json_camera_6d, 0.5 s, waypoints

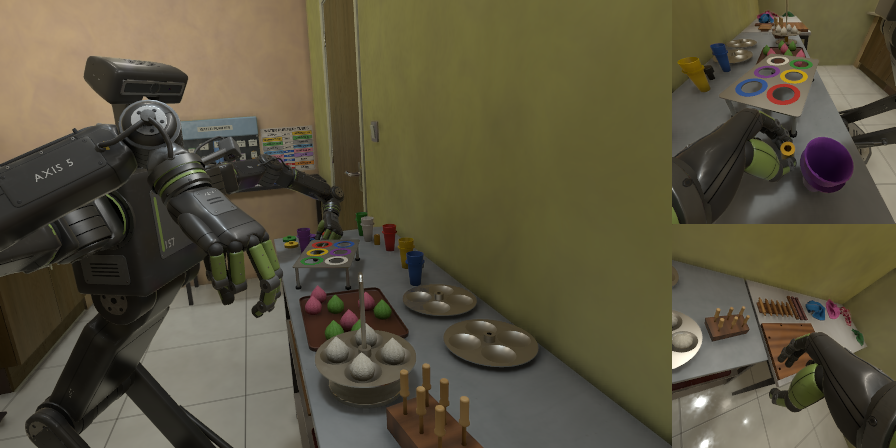R -109 89 503, 6 97 25, 84 9 -54, 42, tips 15 18 124, 24 76 125, 7 75 125, -10 40 66, -22 39 59. L -64 82 1476, -47 88 -5, -46 -19 87, 17, tips 15 -30 124, 23 -62 125, 7 -61 126, -10 -40 61, -21 -40 55. Base. Camera 479, -7 -97 -25
{"right": {"position": [-0.109, 0.089, 0.503], "rotation": [0.544, -0.246, 0.802, 0.837, 0.088, -0.540], "gripper": 0.042, "thumb": [0.015, 0.018, 0.124], "index": [0.024, 0.076, 0.125], "middle": [0.007, 0.075, 0.125], "ring": [-0.010, 0.040, 0.066], "little": [-0.022, 0.039, 0.059]}, "left": {"position": [-0.064, 0.082, 1.476], "rotation": [-0.758, -0.426, -0.493, -0.456, -0.193, 0.869], "gripper": 0.017, "thumb": [0.015, -0.030, 0.124], "index": [0.023, -0.062, 0.125], "middle": [0.007, -0.061, 0.126], "ring": [-0.010, -0.040, 0.061], "little": [-0.021, -0.040, 0.055]}, "base": [0.000, 0.000, 0.000]}

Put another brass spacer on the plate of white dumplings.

{"right": {"position": [-0.110, 0.088, 0.504], "rotation": [0.544, -0.246, 0.802, 0.837, 0.088, -0.540], "gripper": 0.042, "thumb": [0.015, 0.018, 0.124], "index": [0.024, 0.076, 0.125], "middle": [0.006, 0.076, 0.125], "ring": [-0.010, 0.040, 0.066], "little": [-0.021, 0.039, 0.059]}, "left": {"position": [-0.067, 0.034, 1.463], "rotation": [-0.751, -0.426, -0.505, -0.468, -0.195, 0.862], "gripper": 0.002, "thumb": [0.016, -0.042, 0.121], "index": [0.023, -0.058, 0.124], "middle": [0.006, -0.056, 0.124], "ring": [-0.010, -0.041, 0.057], "little": [-0.021, -0.041, 0.051]}, "base": [0.000, -0.001, 0.000]}
